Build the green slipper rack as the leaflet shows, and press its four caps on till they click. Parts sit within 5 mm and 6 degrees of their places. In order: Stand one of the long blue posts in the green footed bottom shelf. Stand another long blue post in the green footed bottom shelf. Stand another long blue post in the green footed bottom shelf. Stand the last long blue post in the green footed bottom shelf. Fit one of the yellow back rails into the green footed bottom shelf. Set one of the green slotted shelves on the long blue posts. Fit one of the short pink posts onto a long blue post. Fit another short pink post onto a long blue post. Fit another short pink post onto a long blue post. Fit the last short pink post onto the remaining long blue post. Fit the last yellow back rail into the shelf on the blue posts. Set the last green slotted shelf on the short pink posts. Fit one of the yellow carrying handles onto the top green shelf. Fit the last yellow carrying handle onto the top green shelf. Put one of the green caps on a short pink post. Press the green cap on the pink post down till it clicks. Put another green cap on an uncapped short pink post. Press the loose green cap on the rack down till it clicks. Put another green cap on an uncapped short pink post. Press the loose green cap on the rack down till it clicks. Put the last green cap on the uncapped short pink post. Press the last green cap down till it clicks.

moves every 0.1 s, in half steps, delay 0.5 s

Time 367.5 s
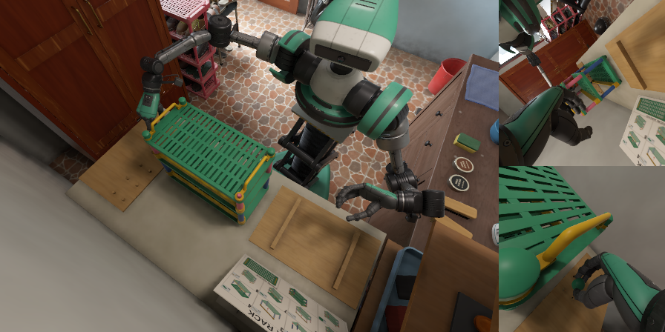C563 R418699393500600500469500405017t515530624i524563625m506563625r490543556l478542551e476660482 L577681301412522457537474411034t515478624i521429625m504429625r487428621l473426609e655724343

R502412500500492500500
R502384500500488500500
R504370496500488500500e499452458
R519368480500484500500e501442446
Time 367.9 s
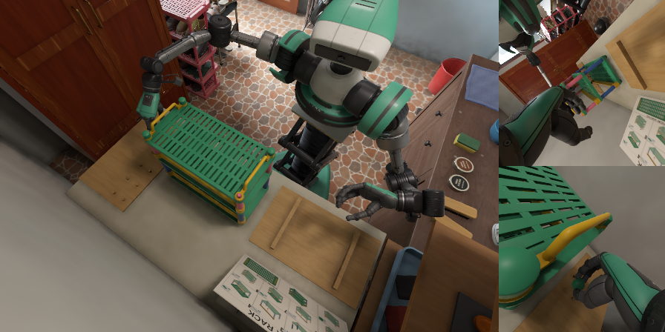C563 R418698393500600500470500405017t515530624i524563625m506563625r490543556l478542551e476660482 L576681301413522457537474411034t515478624i521429625m504429625r487428621l473426609e655724343

R539382461500484500500
R564422434502482500500
R584460412502484500500
R595490401500484500500
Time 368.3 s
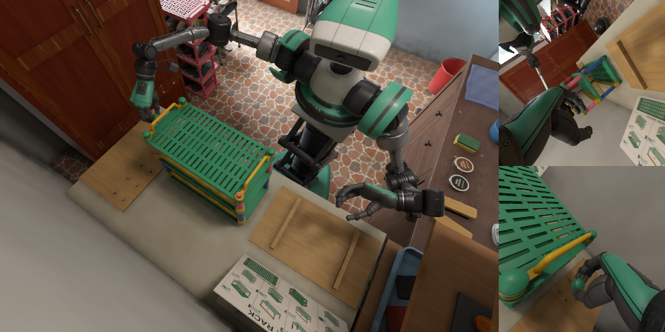C563 R418682393500600500475500403017t515530624i524563625m506563625r490543556l478542551e475656478 L576681301413522457537474411034t515478624i521429625m504429625r487428621l473426609e655724343

R599502399500486500500e503486466
R599508399500486500500e503484456
R599508399500488500500e505484450
R599510397498488498500e508486442
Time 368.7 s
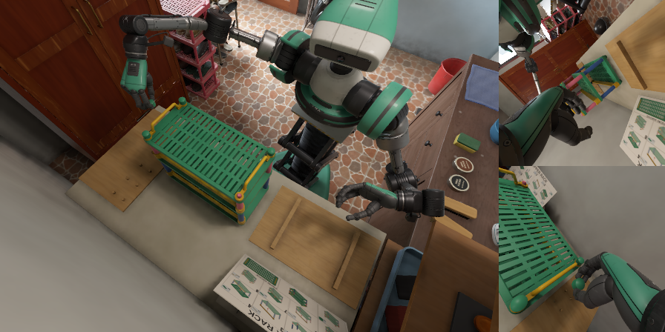C563 R425659386500600500485500401017t515530624i524563625m506563625r490543556l478542551e476646467 L577681301413522457537474411034t515478624i521429625m504429625r487428621l473426609e655724343

R599508397498486498500
R599508399498486498500
R599508399500486500500
R599510399500486500500e528486417
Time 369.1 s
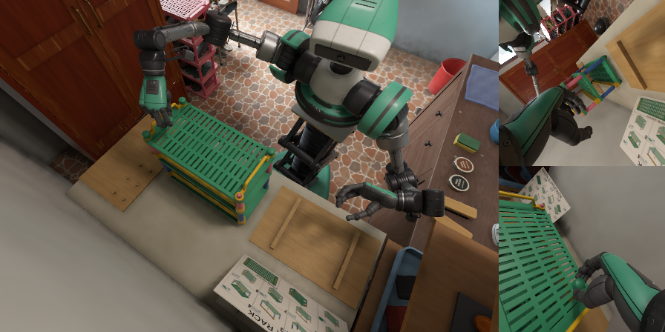C563 R444658366500600501496501400017t515530624i524563625m506563625r490543556l478542551e476643459 L576680301413522457537474411034t515478624i521429625m504429625r487428621l473426609e655723343

R599508397498486500500e536486413
R599508399498488500500e542490409
R595510401498488500500e549500407
R584510412498488500500e550502415
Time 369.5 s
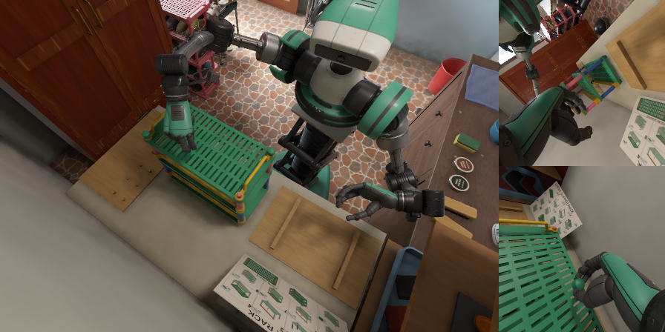C563 R464660346500600500505500400017t515530624i524563625m506563625r490543556l478542551e478640446 L576681301413522457537474411034t515478624i521429625m504429625r487428621l473426609e655724343

R568514430498490500500
R541518459
R516522482
R502516498500500500500
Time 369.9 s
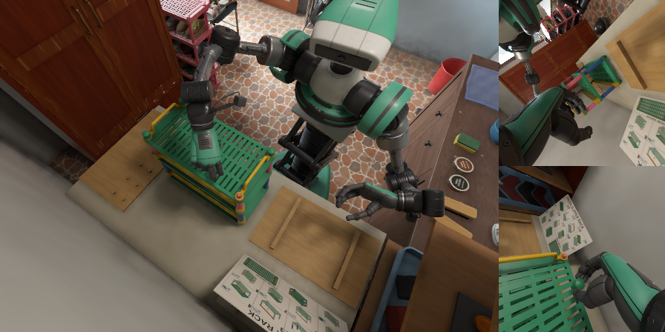C563 R484662325500600501514501401017t515530624i524563625m506563625r490543556l478542551e485638428 L577681301413522457537474411034t515478624i521429625m504429625r487428621l473426609e655724343

R498506502
hold
hold
hold
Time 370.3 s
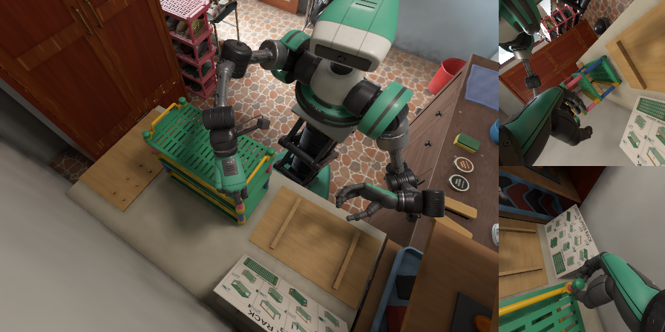C563 R498665310500600500521500402017t515530624i524563625m506563625r490543556l478542551e494639414 L577681300413522457537474411034t515478624i521429625m504429625r487428621l473426609e655724343

R498502502500500502500
R498506504502500504500
R498510506504500506500
R500514504506500506500
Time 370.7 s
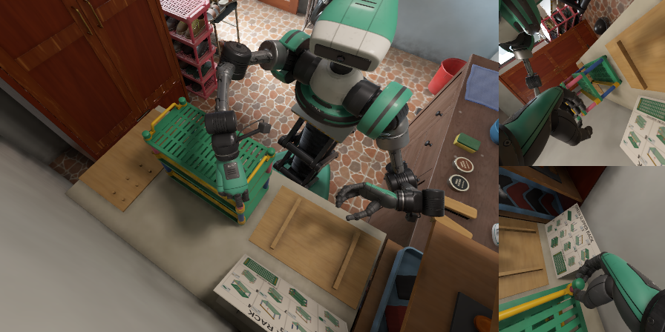C563 R498667310500600500521500402017t515530624i524563625m506563625r490543556l478542551e493640414 L576681301413522457537474411034t515478624i521429625m504429625r487428621l473426609e655724343

R500516502
R500516502
R498512502
hold
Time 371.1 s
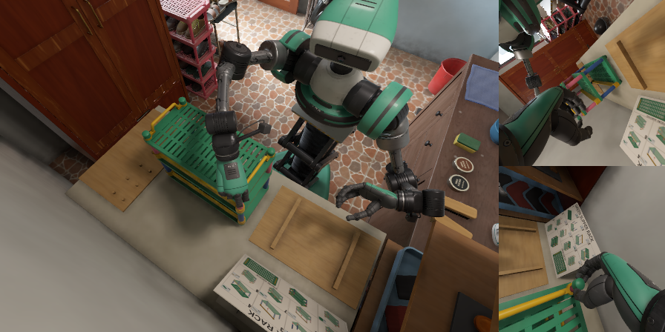C563 R498668310499600501521501402017t515530624i524563625m506563625r490543556l478542551e493640414 L577681301413522457537474411034t515478624i521429625m504429625r487428621l473426609e655724343

hold
R502498500
hold
Rt501508498i499496499m500496499
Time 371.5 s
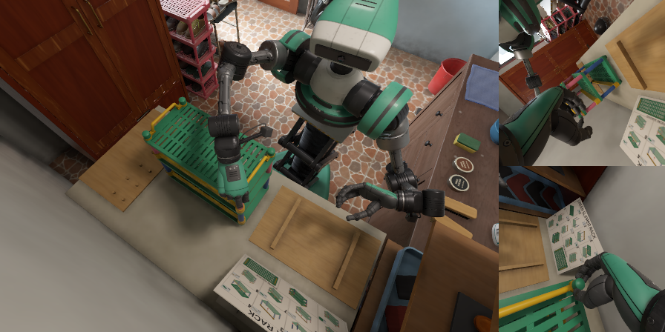C563 R498671311496600503521504402017t515530624i524563625m506563625r490543556l478542551e493640414 L577681301412522457537474411034t515478624i521429625m504429625r487428621l473426609e655724343

Rt500501500i500500501m500499500
Rt500499500i500501500m500501500
Rt500499500i500501500m500502500
R500500500t500498499i500502499m500502499
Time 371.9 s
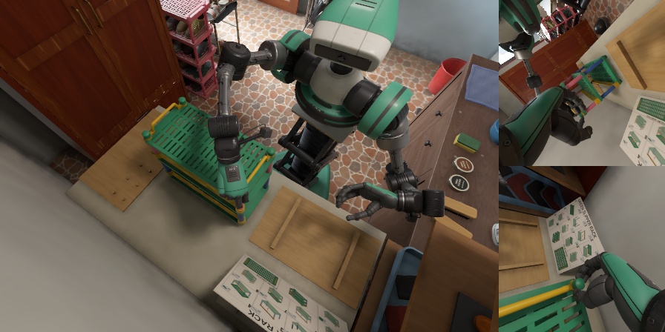C563 R498671311496600503521504402017t515530624i524563625m506563625r490543556l478542551e493641414 L577681301412522457537474411034t515478624i521429625m504429625r487428621l473426609e655724343

Rt500498500i500503500m500503500
Rt500496500i500505500m500504500r500499504l501498502
Ri500504500l501497503
Rr501497504l500498505
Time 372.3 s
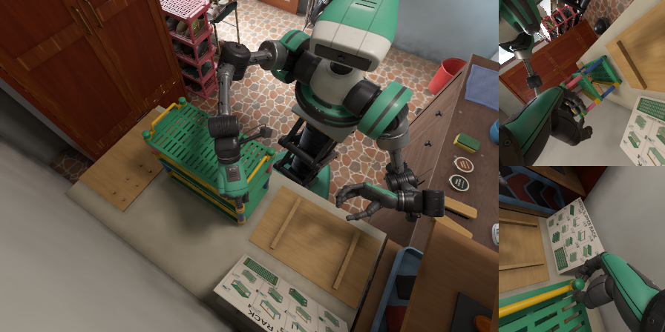C563 R498671311496600503521504402021t514528625i524564626m506564626r490543556l478542551e493641414 L577681301412522457537474411034t515478624i521429625m504429625r487428621l473426609e655724343

Rr500499505
R500494500t501500500r500499505l500500502
R500484500r500500504l501500502
R500476500
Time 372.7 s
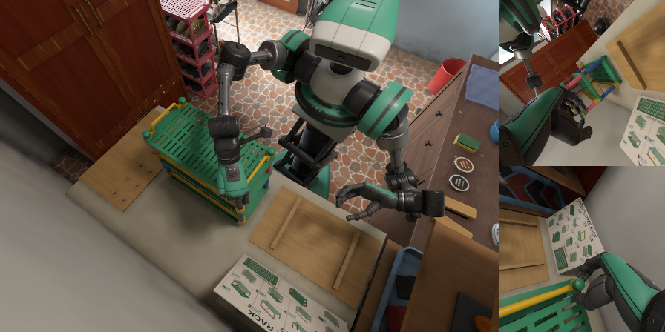C563 R498671311496600503521504402028t514525624i524568626m506568626r490542558l479540552e493641414 L577681301413522457537474411034t515478624i521429625m504429625r487428621l473426609e655724343

R500472502l501500502
R500478502r500500501
Rl500500502
R502496500
